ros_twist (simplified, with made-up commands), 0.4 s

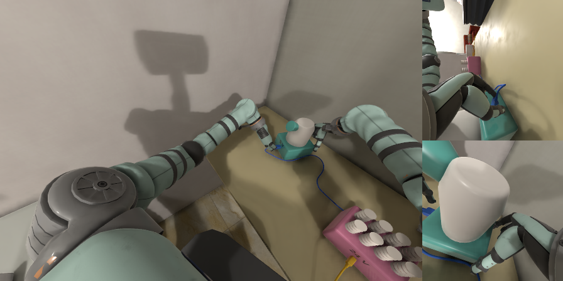R 673 -43 864, -24 11 -97, 88 45 -16, 55, tips 13 -9 104, 17 81 106, 6 37 62. L 590 85 841, 43 -43 -79, 71 71 0, 13, tips 13 -20 104, 14 -53 104, 5 -38 59. Base. Head 35 42. Camera 139 49 1348, 50 43 -75, 57 -82 -8

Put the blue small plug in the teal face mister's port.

right_twist: {linear: {x: -0.005, y: -0.023, z: 0.006}, angular: {x: 0.00, y: 0.00, z: 0.00}}
right_gripper: {position: 0.051}
right_thumb: {thumb_x: 0.000, thumb_y: 0.000, thumb_z: 0.000}
right_index: {index_x: -0.006, index_y: 0.003, index_z: 0.000}
right_middle: {middle_x: 0.000, middle_y: 0.000, middle_z: 0.000}
left_twist: {linear: {x: 0.002, y: -0.006, z: 0.060}, angular: {x: 0.00, y: 0.00, z: -0.05}}
left_gripper: {position: 0.020}
left_thumb: {thumb_x: 0.000, thumb_y: -0.007, thumb_z: -0.001}
left_index: {index_x: 0.001, index_y: 0.004, index_z: 0.000}
left_middle: {middle_x: 0.000, middle_y: 0.000, middle_z: 0.000}
cmd_vel: {linear: {x: 0.000, y: 0.000}, angular: {z: 0.000}}
head: {pan: 0.00, tilt: 0.00}
